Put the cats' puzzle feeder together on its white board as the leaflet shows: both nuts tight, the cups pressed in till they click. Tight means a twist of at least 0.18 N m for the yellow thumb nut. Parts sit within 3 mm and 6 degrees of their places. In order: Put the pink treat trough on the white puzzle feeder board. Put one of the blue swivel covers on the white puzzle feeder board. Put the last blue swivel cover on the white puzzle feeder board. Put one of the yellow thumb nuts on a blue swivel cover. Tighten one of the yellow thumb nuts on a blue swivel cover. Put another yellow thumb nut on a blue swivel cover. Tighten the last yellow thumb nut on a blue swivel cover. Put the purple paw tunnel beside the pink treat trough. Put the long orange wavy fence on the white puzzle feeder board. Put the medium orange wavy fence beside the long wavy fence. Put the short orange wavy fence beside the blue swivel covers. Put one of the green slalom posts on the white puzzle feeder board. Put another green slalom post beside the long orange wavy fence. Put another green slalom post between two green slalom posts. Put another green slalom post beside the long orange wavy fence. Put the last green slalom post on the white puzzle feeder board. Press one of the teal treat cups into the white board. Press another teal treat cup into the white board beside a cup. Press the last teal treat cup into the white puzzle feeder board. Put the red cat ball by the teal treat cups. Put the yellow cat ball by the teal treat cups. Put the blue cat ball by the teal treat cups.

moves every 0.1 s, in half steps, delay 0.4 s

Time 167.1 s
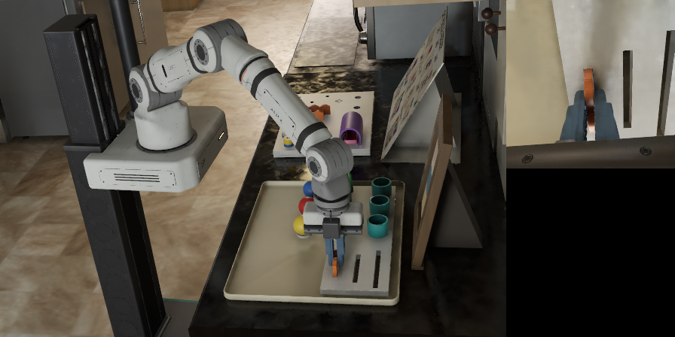C529 R517731559499600499598500482007e468637629

R496436578501512502500
R496466601501522502500
R496492614501530502500
R495502619500534500500
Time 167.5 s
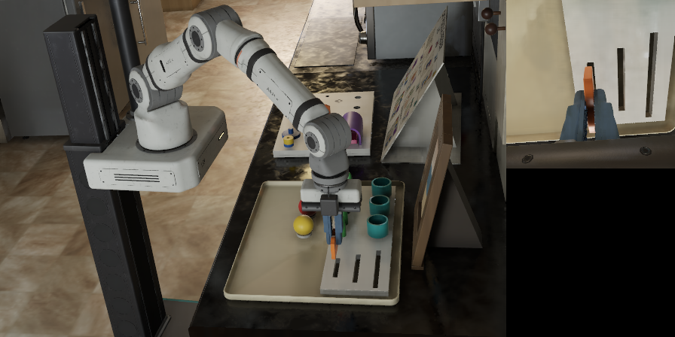C529 R517718562500600499598500481007e466631632

R493502620500536500500
R493502620502536499500
R494502618503536500500
R494504618501536502500
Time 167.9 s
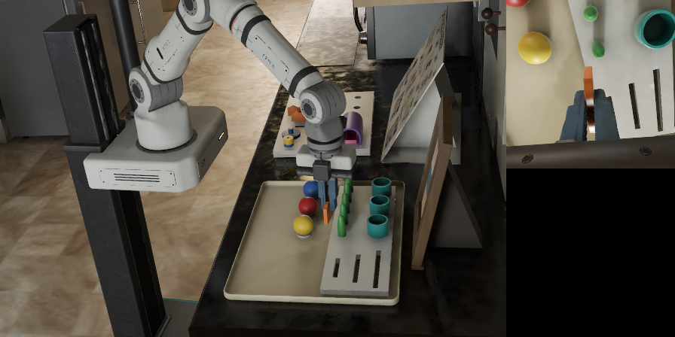C529 R516712582499600499594501465007e463615645

R494504618501536502500
R495502619500534500500
R495502616502534499500
R495502616502536499500
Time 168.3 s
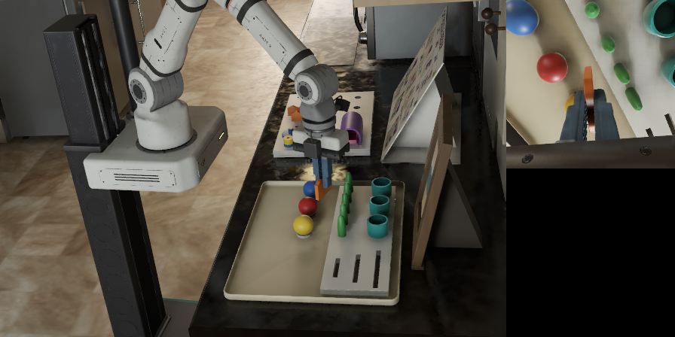C529 R515712606499600499582500442007e460604659

R494504618500536500500
R495504619500536500500
R495502619500536500500
R494502618503536500500
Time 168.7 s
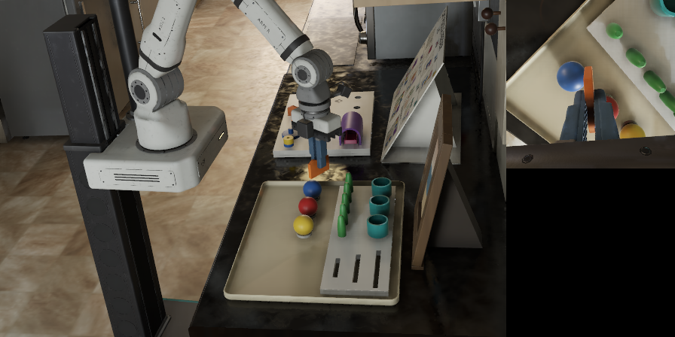C529 R514713633499600499563500422007e456596674

R494502618503536500500
R495504616502536499500
R496504618500536500500
R495504619500536500500
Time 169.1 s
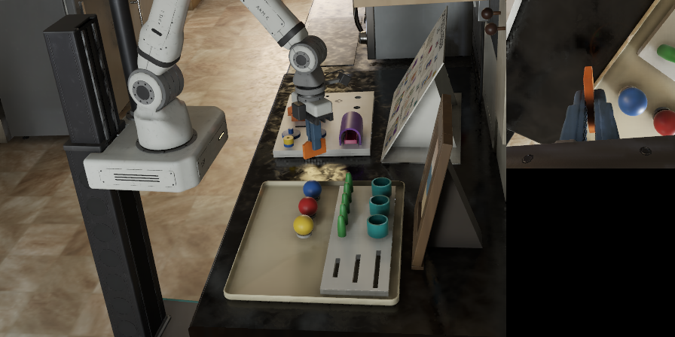C529 R513714657499600499541499409007e452591685

R496504618502534499500
R496502618502534499500
R496502618503534500500
R495506619501534502500
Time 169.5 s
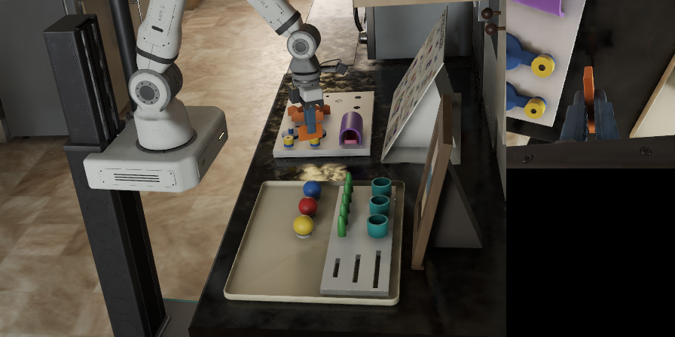C529 R512715681499600499517499401007e450589695

R495518609500528500500
R497534595502518499500
R499544566
R503542533503502500500
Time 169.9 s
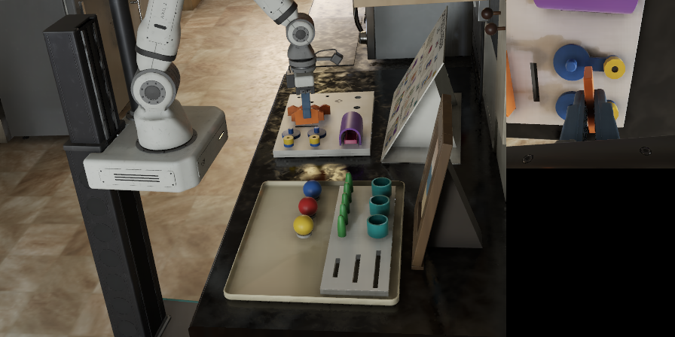C529 R511716702500600499496499400007e448589701

R502530509
R501514502
hold
hold
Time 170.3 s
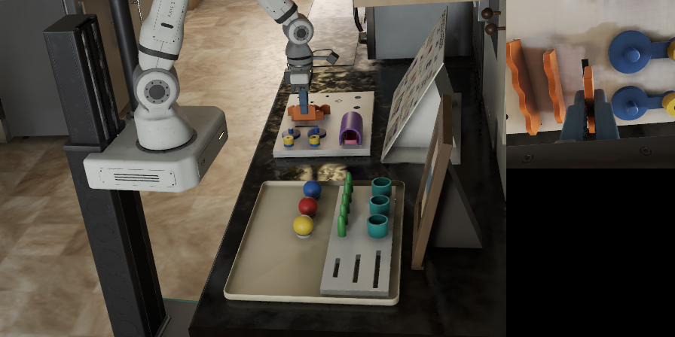C529 R510723719500600499485499401007e453590708

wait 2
R502504499
R502508499
R502512499
R499512498
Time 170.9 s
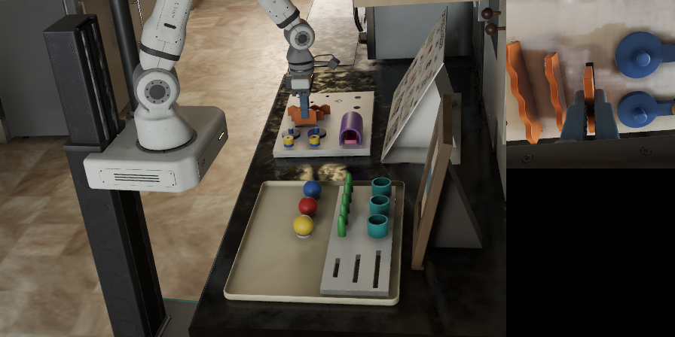C529 R510725719500600500485500401007e456592709

R499512498499500498500
R500512500
R500512500
R500512500
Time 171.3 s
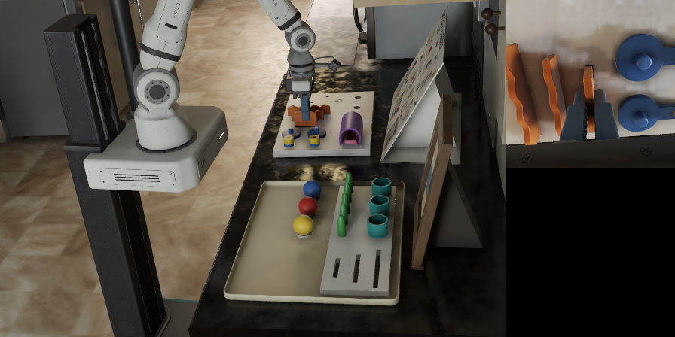C529 R510728719499600500485500401007e458593709

R500512500
R500510500
hold
hold
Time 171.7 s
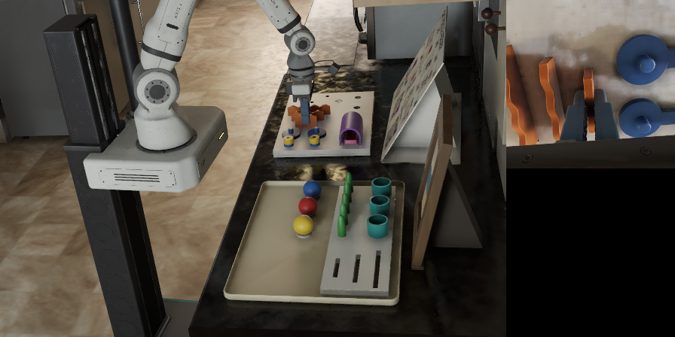C529 R510730719500600499485499401007e460594710

R500500500
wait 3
R500500500500500500516
hold
hold
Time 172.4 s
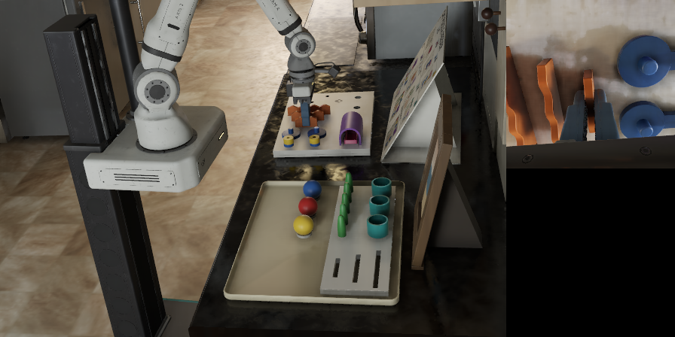C529 R510731719500600499485500401007e461594710

hold
hold
hold
R500498500
R500488500
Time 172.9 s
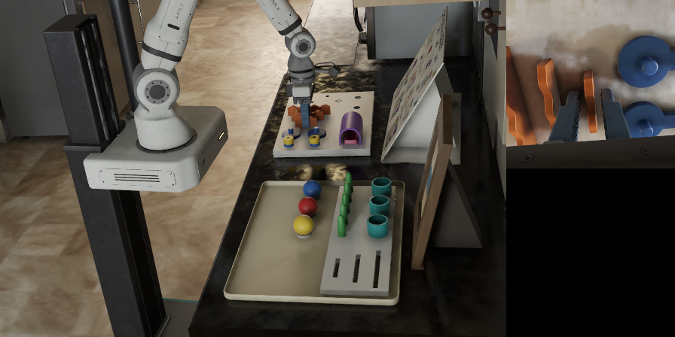C529 R511731719500600499485500401023e461594710

R502472499
R502446493
R504430482
R511432454500494500500
R518450424500488500500
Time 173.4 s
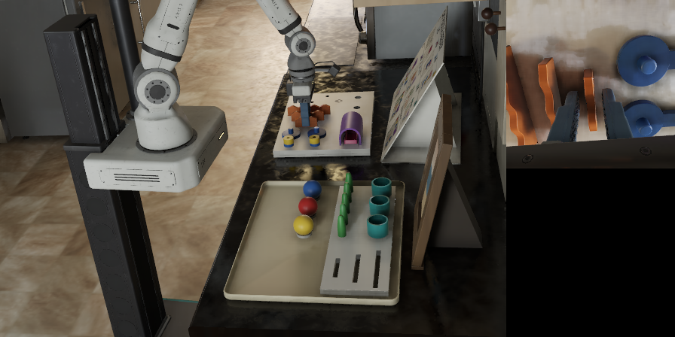C529 R511728719500600500485500401023e459593710

R522472400498482501500
R524486392498478501500
R522494390500476500500
R524496389500476500500
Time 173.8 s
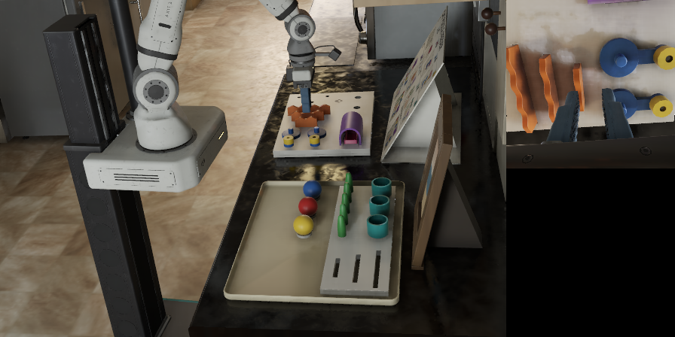C529 R512716711500600500489500401023e450589705

R526496388500476500500
R526496388498476501500
R526496388498476501500
R524496389498476501500
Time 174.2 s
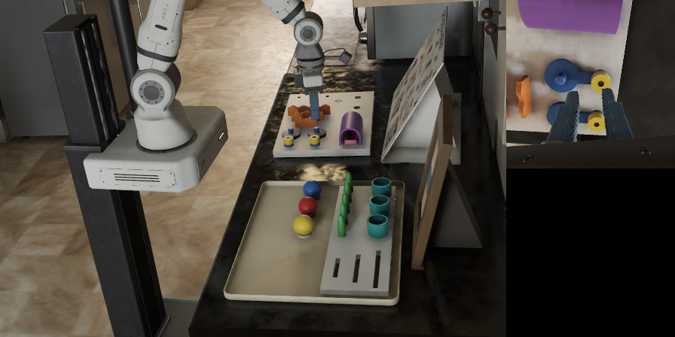C529 R517714691500600500503500400023e451589699

R526496388499476498500
R526498388499476498500
R526500388499476498500
R524502392500478500500
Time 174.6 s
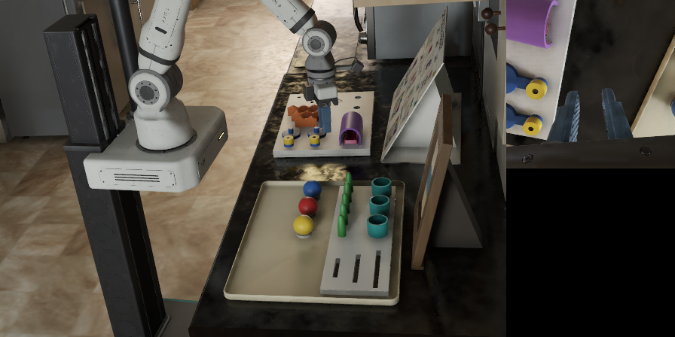C529 R522713669499600500519500402023e455592691

R522510400498482501500
R518518414498488501500
R512526446
R506526475
